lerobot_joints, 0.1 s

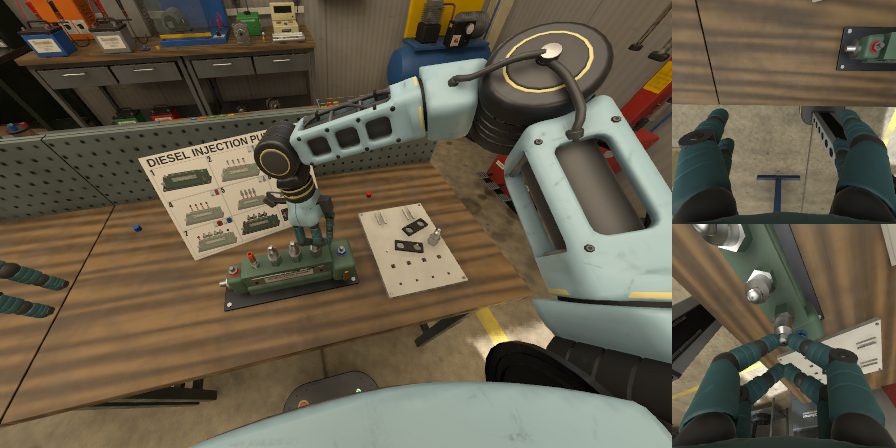R joints 115 11 -117 93 118 -82 99, 416 -46 180, -12 -21 -97, 88 -48 0, 5, tips 18 -11 130, 19 10 130, -19 5 128, -19 -5 128. L joints 119 97 -90 124 -75 116 -59, 316 398 305, 0 0 -100, 0 -100 0, 112, tips 19 66 131, 19 -66 131, -19 -66 131, -19 66 131. Torso joints 782. Base. Head -13 52. Camera 127 -14 596, 60 -14 -78, -22 -98 0
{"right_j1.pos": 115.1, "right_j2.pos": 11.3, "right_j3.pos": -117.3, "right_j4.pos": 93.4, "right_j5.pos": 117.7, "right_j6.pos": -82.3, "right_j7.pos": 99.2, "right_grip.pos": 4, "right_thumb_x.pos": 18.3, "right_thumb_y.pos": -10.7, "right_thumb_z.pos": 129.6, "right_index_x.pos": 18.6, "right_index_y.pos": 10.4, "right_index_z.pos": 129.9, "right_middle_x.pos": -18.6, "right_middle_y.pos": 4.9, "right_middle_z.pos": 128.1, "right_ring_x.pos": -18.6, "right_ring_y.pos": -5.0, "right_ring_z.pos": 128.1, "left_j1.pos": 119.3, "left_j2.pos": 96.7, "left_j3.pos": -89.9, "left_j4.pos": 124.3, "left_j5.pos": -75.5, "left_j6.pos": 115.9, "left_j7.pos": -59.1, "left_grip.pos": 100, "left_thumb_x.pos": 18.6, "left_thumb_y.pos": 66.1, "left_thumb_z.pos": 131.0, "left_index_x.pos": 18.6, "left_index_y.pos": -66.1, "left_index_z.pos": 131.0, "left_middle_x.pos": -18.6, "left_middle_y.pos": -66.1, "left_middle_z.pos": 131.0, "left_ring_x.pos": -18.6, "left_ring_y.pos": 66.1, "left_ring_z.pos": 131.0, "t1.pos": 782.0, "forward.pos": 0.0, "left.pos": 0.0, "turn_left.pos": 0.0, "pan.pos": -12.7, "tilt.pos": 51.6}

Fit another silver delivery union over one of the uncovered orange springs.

{"right_j1.pos": 115.8, "right_j2.pos": 12.4, "right_j3.pos": -119.6, "right_j4.pos": 91.3, "right_j5.pos": 126.6, "right_j6.pos": -79.0, "right_j7.pos": 129.8, "right_grip.pos": 0, "right_thumb_x.pos": 19.1, "right_thumb_y.pos": 10.5, "right_thumb_z.pos": 118.0, "right_index_x.pos": 18.6, "right_index_y.pos": -21.2, "right_index_z.pos": 109.1, "right_middle_x.pos": -18.6, "right_middle_y.pos": -20.4, "right_middle_z.pos": 110.3, "right_ring_x.pos": -18.6, "right_ring_y.pos": 20.3, "right_ring_z.pos": 110.4, "left_j1.pos": 119.3, "left_j2.pos": 96.6, "left_j3.pos": -89.9, "left_j4.pos": 124.2, "left_j5.pos": -75.5, "left_j6.pos": 115.8, "left_j7.pos": -59.1, "left_grip.pos": 100, "left_thumb_x.pos": 18.6, "left_thumb_y.pos": 66.1, "left_thumb_z.pos": 131.0, "left_index_x.pos": 18.6, "left_index_y.pos": -66.1, "left_index_z.pos": 131.0, "left_middle_x.pos": -18.6, "left_middle_y.pos": -66.1, "left_middle_z.pos": 131.0, "left_ring_x.pos": -18.6, "left_ring_y.pos": 66.1, "left_ring_z.pos": 131.0, "t1.pos": 782.2, "forward.pos": 0.0, "left.pos": 0.0, "turn_left.pos": 0.0, "pan.pos": -12.7, "tilt.pos": 51.6}
